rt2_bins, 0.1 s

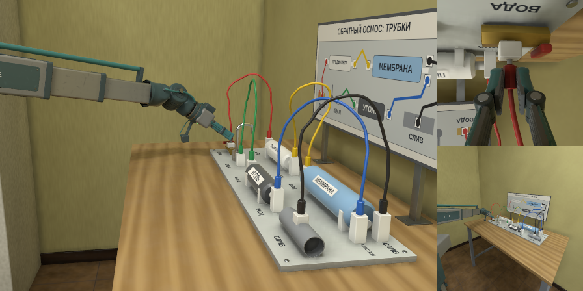R 870 -327 918, 65 -49 -58, 60 80 -1, 14. Base. Camera -339 -1092 1209, 81 54 -22, 55 -83 1

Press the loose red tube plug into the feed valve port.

0 128 128 126 128 128 128 255 128 128 128
